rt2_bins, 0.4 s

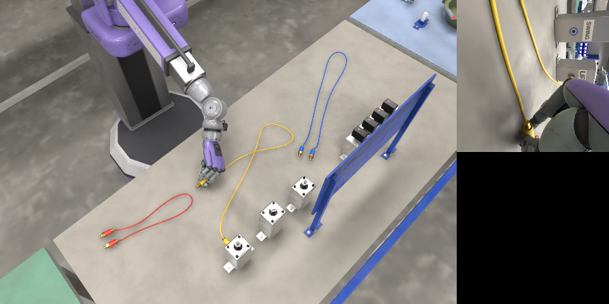R 675 -148 14, -5 -72 -69, 100 -5 -2, 0, tips 16 41 121, 15 66 123, 7 34 76, -8 29 65, -17 31 57. Base. Camera 1171 -386 1053, -43 30 -85, 63 78 -4

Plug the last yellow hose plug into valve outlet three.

0 130 139 154 127 128 142 254 128 128 128 128 128 128 128 127 125 128 128 128 128 128 128 128 128 128
